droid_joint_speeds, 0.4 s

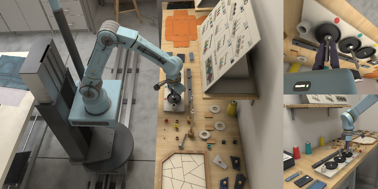R joints 1 21 -6 106 -14 62 -67, 520 -44 75, 0 0 -100, -66 75 0, 14. Torso joints 405. Base. Camera 535 -960 1169, -13 63 -77, 99 8 -10

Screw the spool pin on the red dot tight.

[0.30, -0.02, 0.34, 0.02, -0.13, -0.02, -1.92, 0.81, 0.001, 0.000, 0.000, 0.000]
